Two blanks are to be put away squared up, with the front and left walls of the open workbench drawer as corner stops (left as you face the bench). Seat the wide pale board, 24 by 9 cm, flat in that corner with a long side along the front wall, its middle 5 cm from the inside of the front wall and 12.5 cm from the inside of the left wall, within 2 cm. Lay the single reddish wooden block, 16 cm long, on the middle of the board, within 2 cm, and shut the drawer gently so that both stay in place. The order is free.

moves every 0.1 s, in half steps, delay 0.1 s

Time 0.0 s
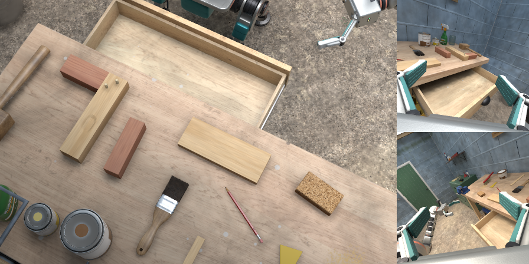C569 R462752509561507421423528443144e359801574 L564810446404507473473499596144e632856532

hold
L496502492503498500500
L491504479508494503497
L481510457515490503500
L474516437524484505500
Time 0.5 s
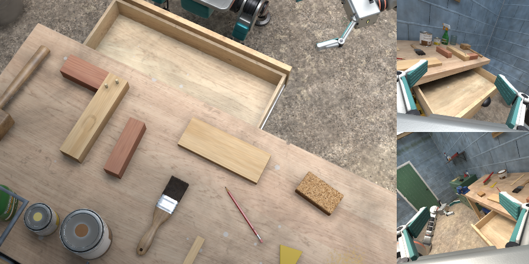C569 R462752509561507421423528443144e359801574 L563811443405507470470495595141e632855530

L466520420531480505500
L461524411534476507496
L457526405534474504500
L455526404536472501500
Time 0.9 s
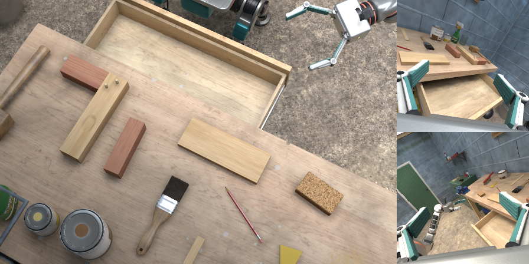C569 R462752509561507421423528443144e359801574 L555815426410512459457473586137e632853523

L456524407536472498500e502462445
L457526413535470496496e503456444
L459526417533470494500
L459526419533470492500
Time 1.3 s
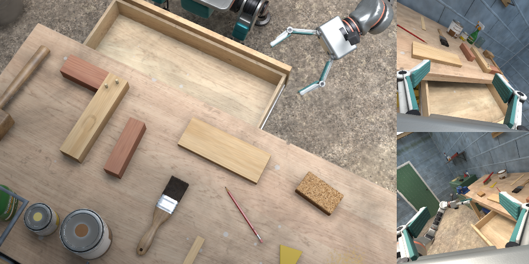C569 R462752509561507421423528443144e359801574 L547820410418525448443457570133e632845513

L460524425531468490500
L461524431529468486497
L462524436528468485500e484432432
L465522438528468485500e462458429
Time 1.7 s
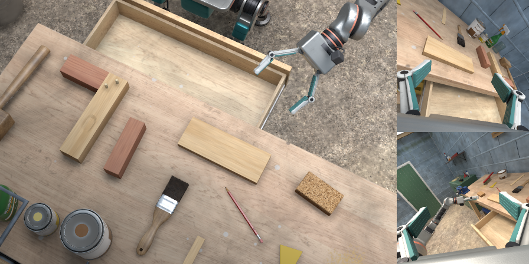C569 R462752509561507421423528443144e359801574 L540824397431541440428451549130e632831501

L465522443525468486500e445478426
L465520446523466485500
L464520450523466482500
L466518454523464482497
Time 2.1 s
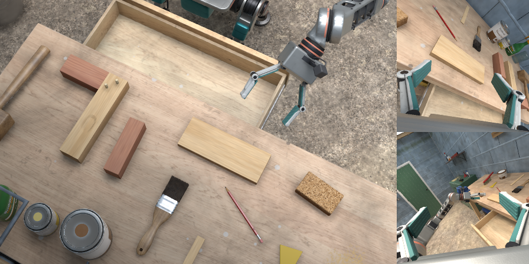C569 R462752509561507421423528443144e359801574 L534829388449557436416453526130e621828488

L466518458521464481500
L465518463520464480500
L466516466520464480500e415460440
L468516470517464480500e419448445
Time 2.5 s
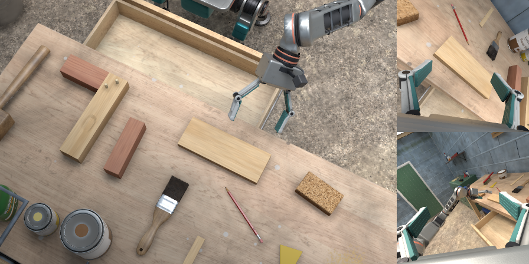C569 R462752509561507421423528443144e359801574 L528832382468569435408460503127e605823475

L471514472515464479500e420440450
L470516476515464479500e419432455
L471516479514462480497e419420459
L471514482511462481500e415416464
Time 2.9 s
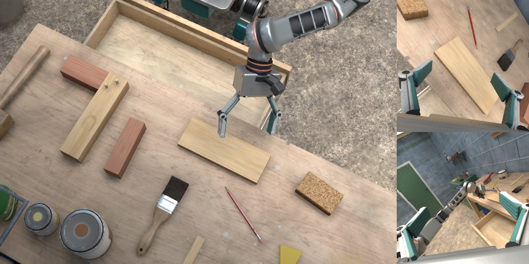C569 R462752509561507421423528443144e359801574 L522835376495578438406475475124e591811467

L474512484510462480500e406422470
L473514486510462480500e393432478
L472514487510462480500e383442485
L474510491507460480500e377452493
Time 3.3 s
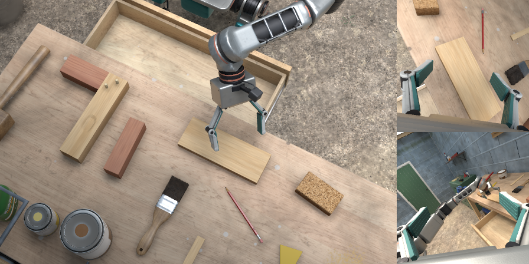C569 R462752509561507421423528443144e359801574 L518837374516581444412487455124e572798462

L479508495506462482500e374462501
L479510495504462483500e365468510
L482506497503468485497e375476517
L486504500501476488497e396488519
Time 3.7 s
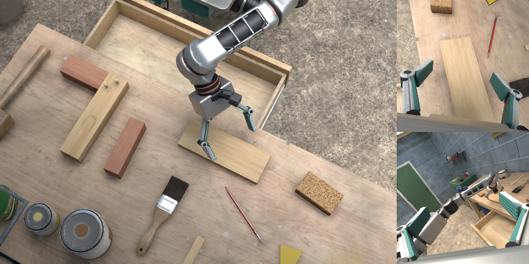C569 R462752509561507421423528443144e359801574 L514839373537580453424497435124e549792464

L491502499500486493500e432496516
hold
hold
hold
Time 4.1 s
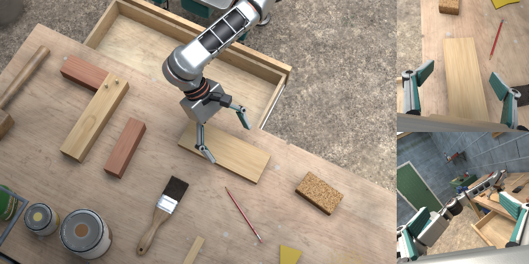C569 R462752509561507421423528443144e359801574 L513839373543579456428500431121e540791466

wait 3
L500500500
hold
hold
L505514493
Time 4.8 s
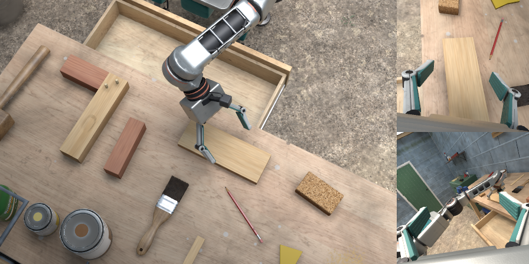C569 R462752509561507421423528443144e359801574 L513839373543579455428500431121e540791466

L510526490e494508498
L513540485e491510499
L513540485500500500500e493510500
L511536488e494512501
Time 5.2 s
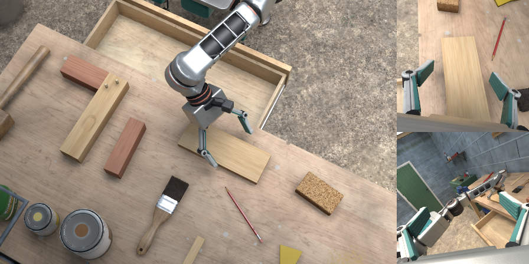C569 R462752509561507421423528443144e359801574 L515845371543579456428500430121e539793466

L507532493e497512498
L506526499500498500500e501508498
L505524506500496500500e502506497
L506514516500490500500e504498498
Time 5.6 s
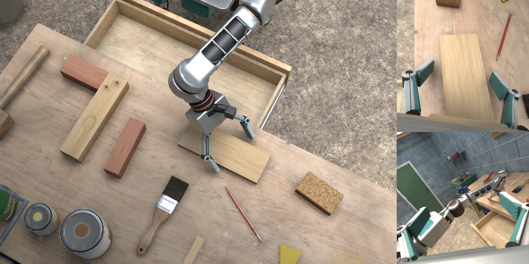C569 R462752509561507421423528443144e359801574 L516851370544579457429500429121e539795466

L507504525500484500500e503490502
L506500533500480500500e499486502
L506502536502480501500e498484499
L506500536502480501500e500484500
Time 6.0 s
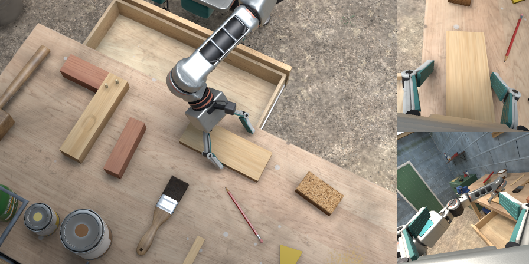C569 R462752509561507421423528443144e359801574 L517851376548579462438500421121e539793466

L506498536500480500500e496486499
L503496537500478500500e493488503
L502494536500480500500
L500492532501482498500
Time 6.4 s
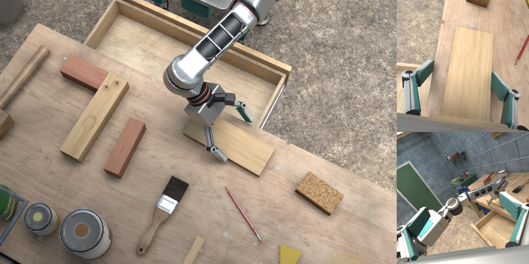C569 R462752509561507421423528443144e359801574 L518850381552579467448499415121e539790466

L500492524503486500500
L498496516
L500498507500496500500
hold
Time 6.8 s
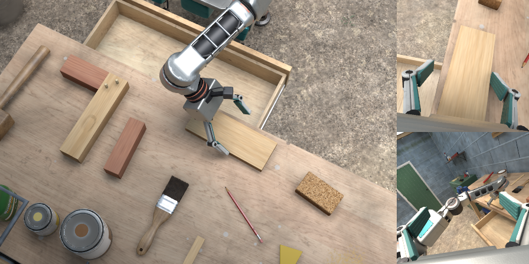C569 R462752509561507421423528443144e359801574 L518849385554579471453500412121e538790466

L502500501500500500460
L500500500500500500460
L500500500500500500460
L502500501500500500460
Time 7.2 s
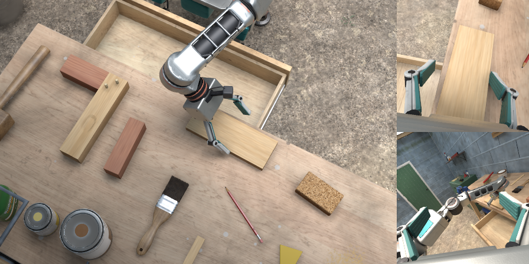C569 R462752509561507421423528443144e359801574 L517849385554579471453500412094e538789466

L502500501500500500460
L502500501500500500490
L500500500500500500490
L500500500500500500490
hold
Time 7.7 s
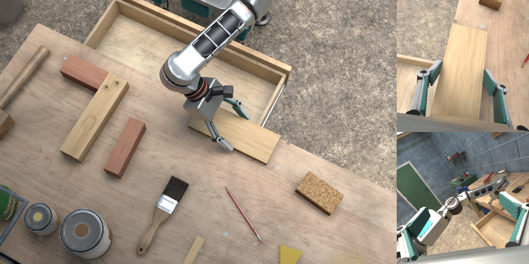C569 R462752509561507421423528443144e359801574 L518849385554579471453500412089e538789466

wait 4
L500482500
L499466504
L497448525
L495446555
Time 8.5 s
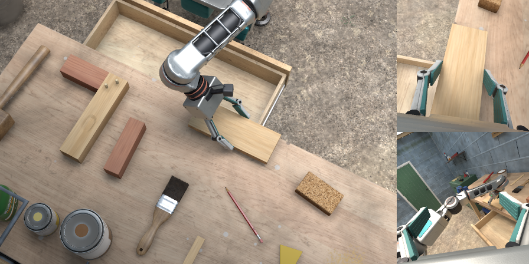C569 R462752509561507421423528443144e359801574 L517845386554579471453500412089e540786466

L493462589
L495486614
L491502629503498500500
L490504635
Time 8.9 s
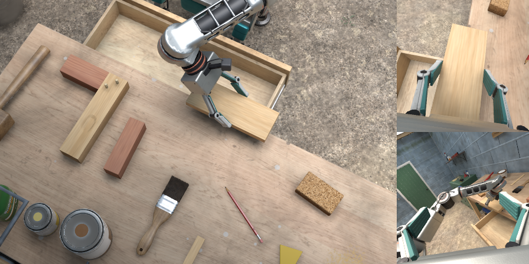C569 R462752509561507421423528443144e359801574 L516841407554579470452499412089e553776466

L490504635
L492508632e527470507
L501530616e520488502
L506550595e515510496
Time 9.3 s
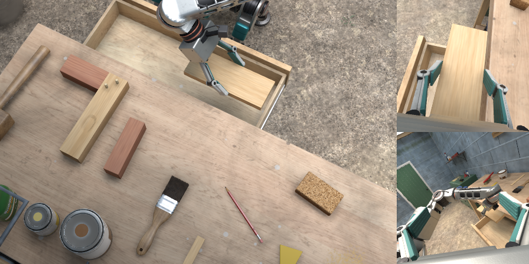C569 R462752509561507421423528443144e359801574 L515842427554579470452499412089e559771467

L510558566e513524492
L511550540
L506528519
hold
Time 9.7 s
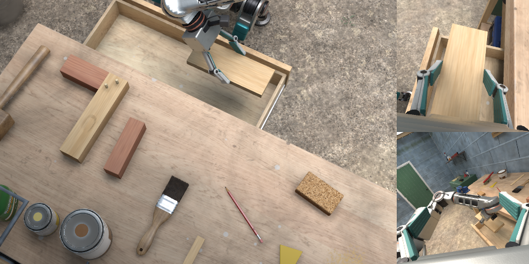C569 R462752509561507421423528443144e359801574 L517851436555579471453500412089e561775465

hold
hold
hold
L500516500
L502534501
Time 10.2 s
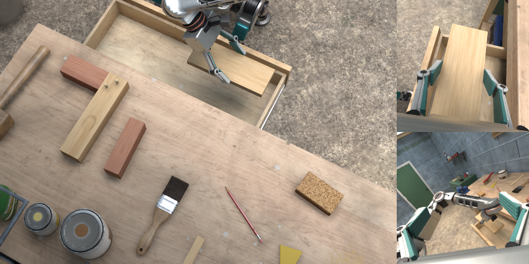C569 R462752509561507421423528443144e359801574 L517852436554579471453500412089e561775465

L504566501
L504588501
L506604502
L504608501
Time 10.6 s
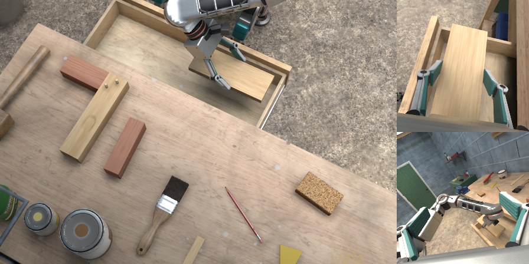C569 R462752509561507421423528443144e359801574 L518869437555579471453500412089e560785463

L507596500
L508580499
L510564497
L511554495
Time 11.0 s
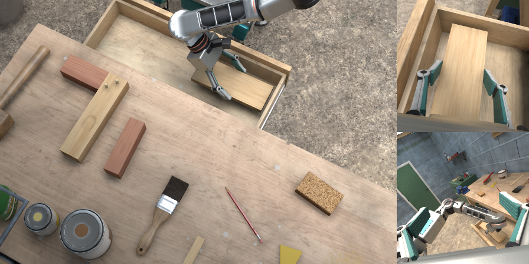C569 R462752509561507421423528443144e359801574 L519884436555579471453500412089e559796462

L511540495
L507526497
L503512500
L500506500500500500511
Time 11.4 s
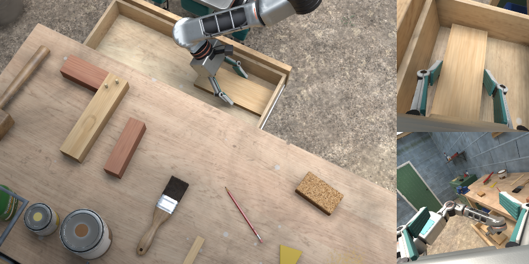C569 R462752509561507421423528443144e359801574 L520889436554579471453500412089e560800462

hold
hold
hold
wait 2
L500476500
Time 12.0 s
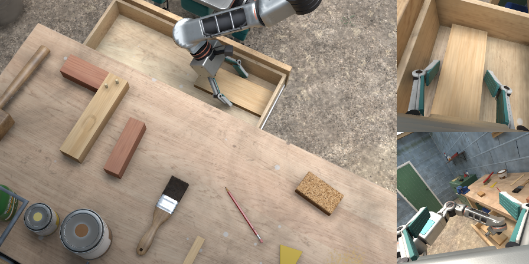C569 R462752509561507421423528443144e359801574 L520889436555579471453500412101e560800462

L500454500
L498446496
L496456492500500500475
L490476480
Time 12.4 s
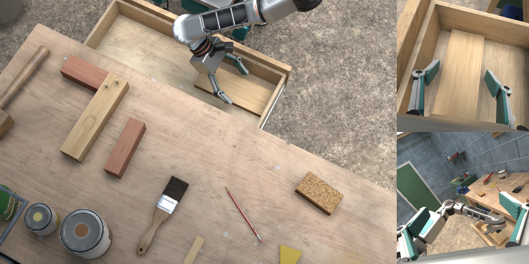C569 R462752510561507421423528443144e359801574 L520882435554579471453500412100e561795462

L483490468500500500460
L476498458500500500460
L472502453499500502460
L469506451499500502460
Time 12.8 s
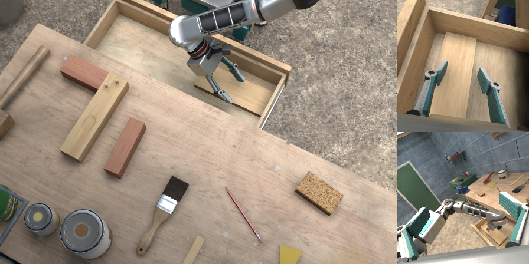C569 R462752509561507421423528443144e359801574 L516880428554579471453500412046e556795462

L471508455499500502460
L475510463500502500479
L484512474
L490526486
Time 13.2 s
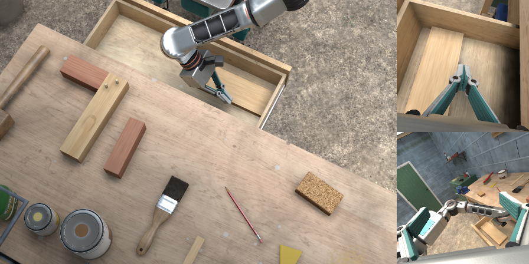C569 R462752509561507421423528443144e359801574 L512881422554579472453500412000e551797463

L496536495
L501536506
L506526512
L514514522
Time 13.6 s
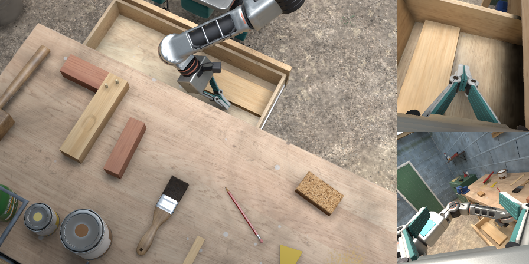C569 R462752509561507421423528443144e359801574 L512888422554579471453500412000e550801463

L516506529
L518502533
L518500533500498500500
L515500530
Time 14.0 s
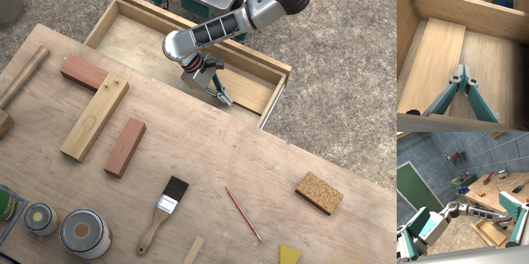C569 R462752509561507421423528443144e359801574 L514888426554579471452500412000e554801463

L513500526
L510500520
L508500513
L504500508
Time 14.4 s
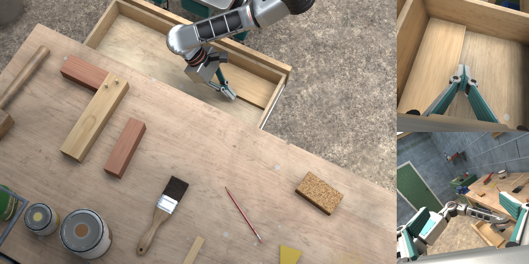C569 R462752509561507421423528443144e359801574 L517888431554579471453500412000e556800462

hold
hold
hold
L500482497
L496460495500502500500
